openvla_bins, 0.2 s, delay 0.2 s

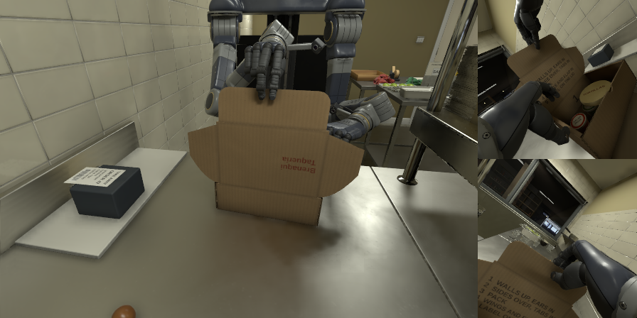R 58 -124 471, -15 97 -18, -19 -21 -96, 0, tips 14 39 124, 23 53 125, 3 52 125, -10 41 57, -22 41 52. L 194 9 609, -45 89 8, 67 29 68, 67, tips 16 -8 122, 24 -90 125, 6 -90 125, -10 -40 66, -21 -39 60. Base. Camera 404, 0 -89 -46

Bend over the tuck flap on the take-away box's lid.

129 130 138 107 127 133 0 128 128 128 128 128 128 128 128 128 128 129 127 128 128 128 128 128 128 128 128 128 223 128 128 128 128 128 128 128 128 128 128 128 128 128 128 128 128 128 128
